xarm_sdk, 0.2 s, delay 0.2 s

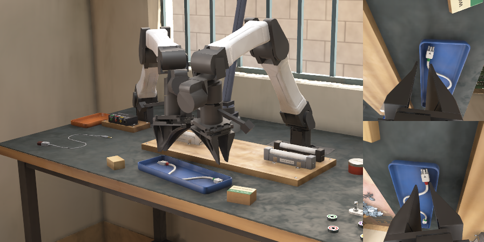R 414 38 855, 19 11 -98, -98 2 -19, 22. L 459 261 870, -13 -6 -99, 90 -43 -9, 22. Camera 1721 1017 1350, -79 -55 -25, -57 82 -3
right.set_servo_cartesian([413.6, 38.0, 854.9, -169.0, 6.7, -90.0])
right.set_gripper_position(249)
left.set_servo_cartesian([459.3, 260.8, 870.2, -174.7, 6.6, 64.9])
left.set_gripper_position(249)

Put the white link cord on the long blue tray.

right.set_servo_cartesian([381.6, 4.2, 891.4, -171.1, 7.1, -90.0])
right.set_gripper_position(589)
left.set_servo_cartesian([429.9, 298.6, 902.3, -176.0, 6.4, 64.9])
left.set_gripper_position(600)
